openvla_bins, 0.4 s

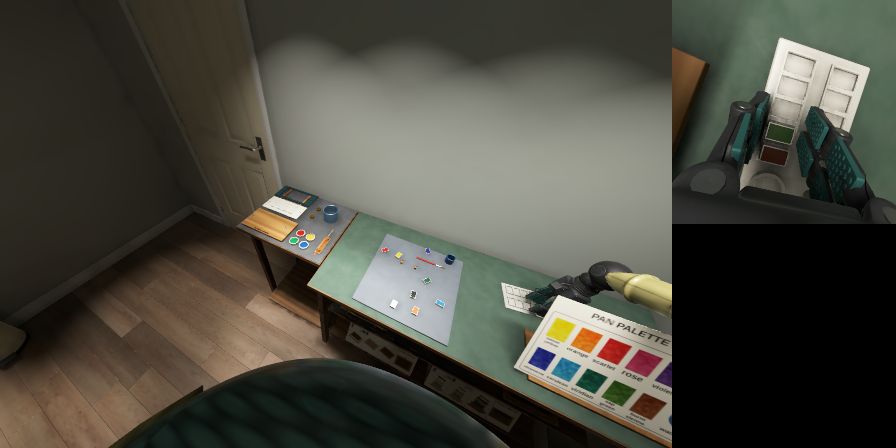R 742 296 824, -26 63 73, 35 -65 68, 42. Camera 825, 0 -72 -69

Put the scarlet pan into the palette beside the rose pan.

109 99 115 128 129 129 96
